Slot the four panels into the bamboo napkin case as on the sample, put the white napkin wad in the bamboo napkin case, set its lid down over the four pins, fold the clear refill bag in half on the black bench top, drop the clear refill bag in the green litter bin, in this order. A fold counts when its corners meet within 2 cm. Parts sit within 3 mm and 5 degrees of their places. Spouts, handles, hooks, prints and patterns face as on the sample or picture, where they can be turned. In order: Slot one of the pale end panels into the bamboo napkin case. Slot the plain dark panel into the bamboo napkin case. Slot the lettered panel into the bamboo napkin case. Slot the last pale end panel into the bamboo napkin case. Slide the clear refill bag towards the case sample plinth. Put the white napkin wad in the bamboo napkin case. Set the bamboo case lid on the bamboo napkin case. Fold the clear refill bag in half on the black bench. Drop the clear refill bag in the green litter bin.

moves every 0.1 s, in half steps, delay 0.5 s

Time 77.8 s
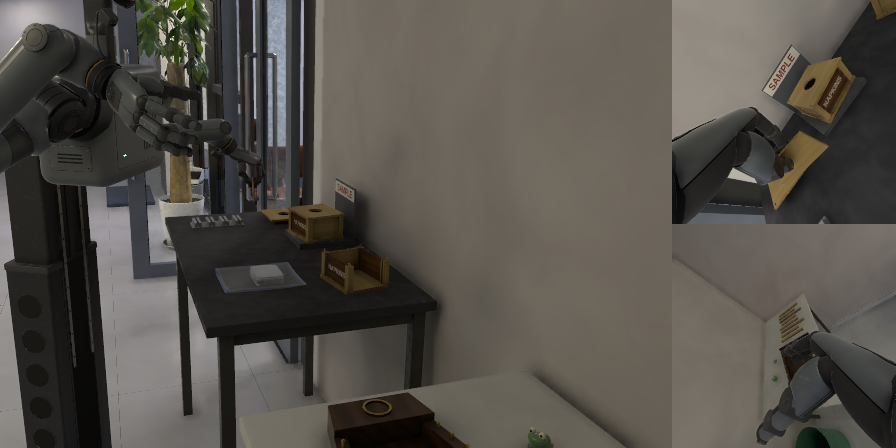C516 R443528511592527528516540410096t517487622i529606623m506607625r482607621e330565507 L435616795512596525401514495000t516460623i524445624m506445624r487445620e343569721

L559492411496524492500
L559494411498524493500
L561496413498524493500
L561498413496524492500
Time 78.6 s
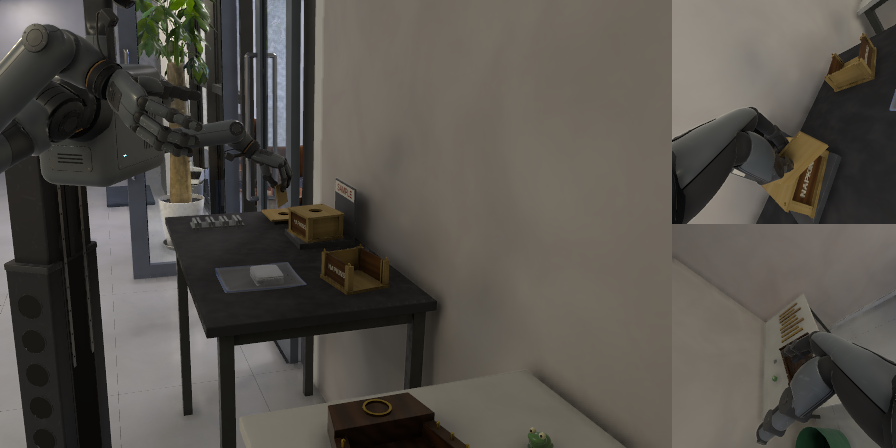C516 R443529511592527528516540410096t517487622i529606623m506607625r482607621e330565507 L460611759528595515407524527000t516460623i524445624m506445624r487445620e345574720

L559506411496524492500
L561508413496524494500
L561510413496524494500
L561512413496524492500
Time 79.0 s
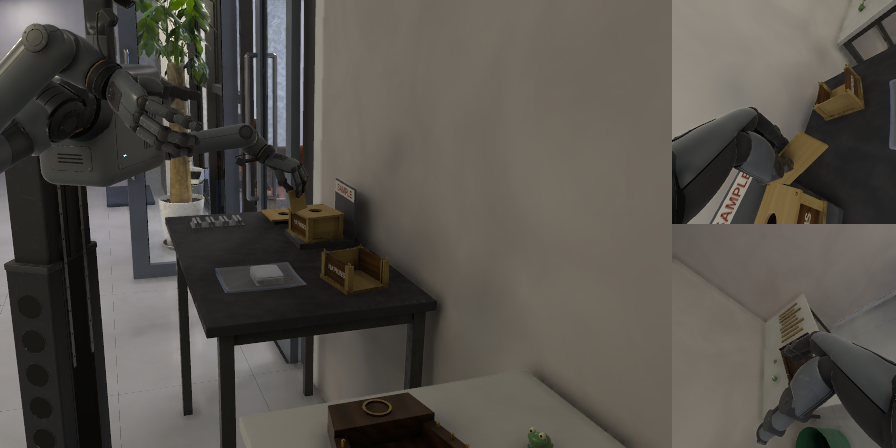C516 R443529511592527528516540410096t517487622i529606623m506607625r482607621e330565507 L473611739535593507414529543000t516460623i524445624m506445624r487445620e352577721

L559512413496522492500
L559514413496522494500
L559516413496524494500
L559518413496524494500
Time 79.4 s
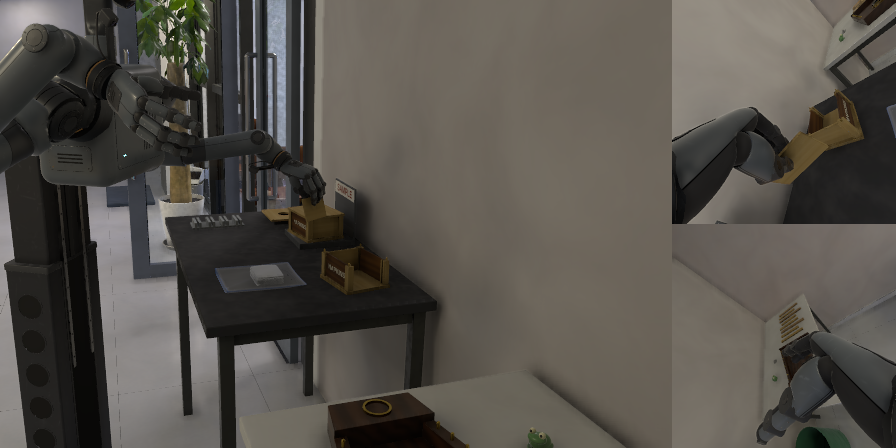C516 R443529511592527528516540410096t517487622i529606623m506607625r482607621e330565507 L488613717541591497426535558000t516460623i524445624m506445624r487445620e366582724

L559520413494524494500
L557520416494522494500
L549516428496518494500
L540514440498516495500
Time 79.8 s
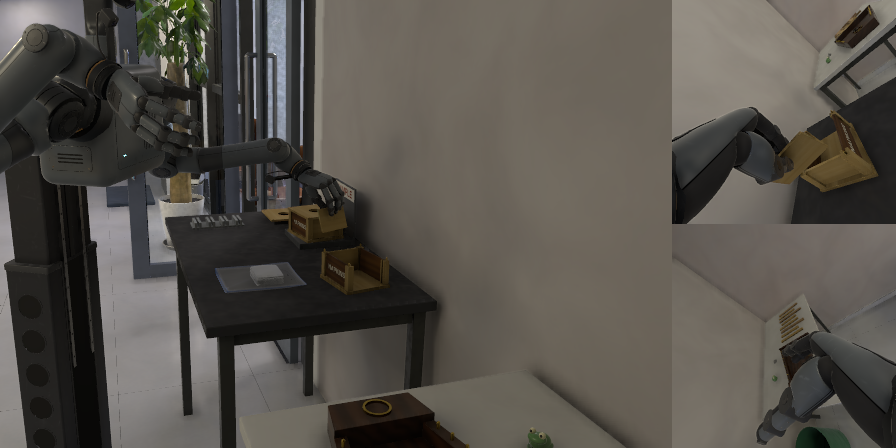C516 R443529511592527528516540410096t517487622i529606623m506607625r482607621e330565507 L502616698544589487439540569000t516460623i524445624m506445624r487445620e382586723

L533514450497514497500
L527510459497510497500
L514506478499506497500
L503502492
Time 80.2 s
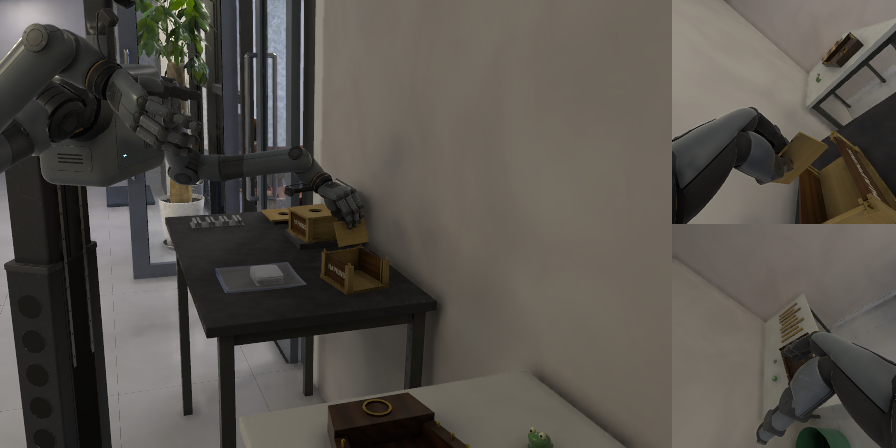C516 R443529511592527528515540410096t517487622i529606623m506607625r482607621e330565507 L514621679544586476454545576000t516460623i524445624m506445624r487445620e398590718

hold
hold
hold
hold
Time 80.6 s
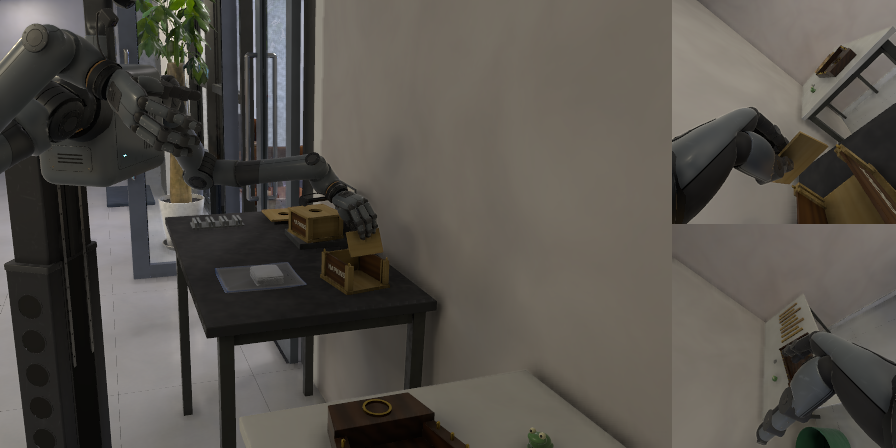C516 R443529511592527528516540410096t517487622i529606623m506607625r482607621e330565507 L521623669544585471462547579000t516460623i524445624m506445624r487445620e405591714

hold
hold
hold
L497506501
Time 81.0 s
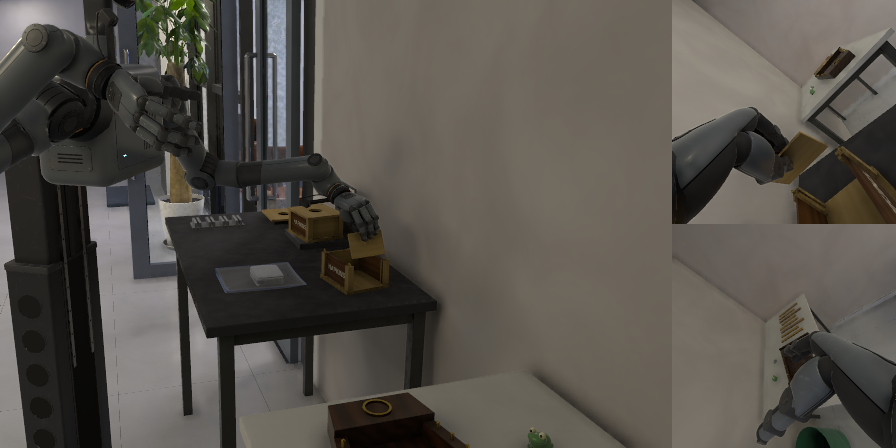C516 R443528511592527528516540410096t517487622i529606623m506607625r482607621e330565507 L521623668544585470463547580000t516460623i524445624m506445624r487445620e406591714

L499512504
L499516504499498502500
L499516504
L499516502
L500512500
L500508500
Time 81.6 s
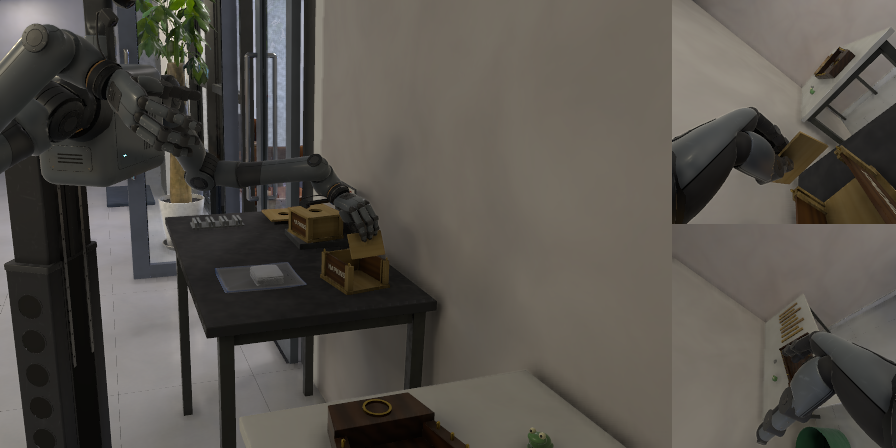C516 R443529511592527528516540410096t517487622i529606623m506607625r482607621e330565507 L521625669544585470463547580000t516460623i524445624m506445624r487445620e406591713

L499504502t505473487i499517493m500510495
L498502499
L494502498
L495502502
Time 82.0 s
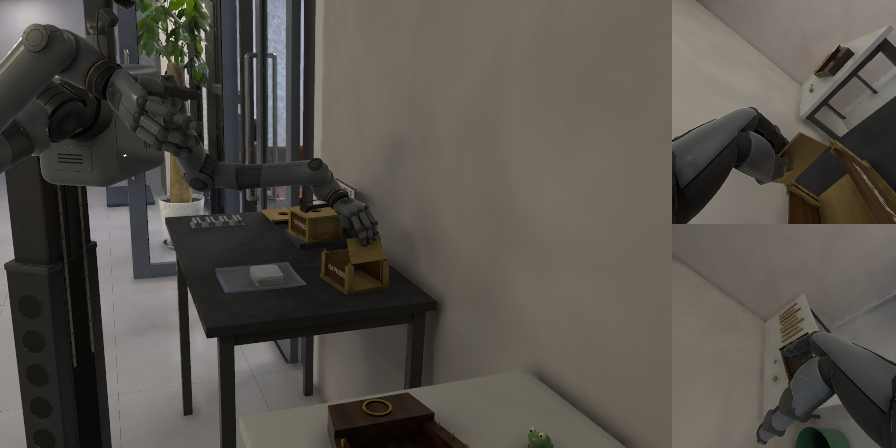C516 R443529511592527528516540410096t517487622i529606623m506607625r482607621e330565507 L521628669544585470462547579000t516460623i524445624m506445624r487445620e406592713

L498502506502500501500
L501500503509500505500
L504498495518500509500
L508498488525500513500
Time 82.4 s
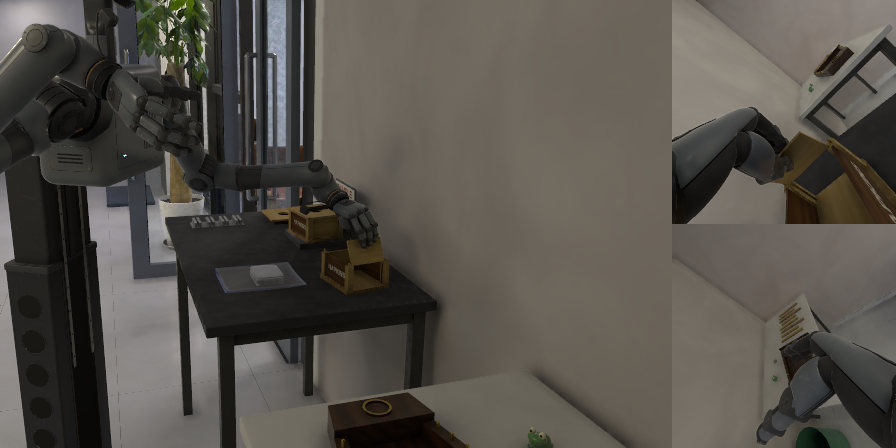C516 R443529511592527528516540410096t517487622i529606623m506607625r482607621e330565507 L521629669544585470462547579000t516460623i524445624m506445624r487445620e405592712

L510498484527500514500
L510498482529500514500
L509502482528500516500
L508504484527500514500
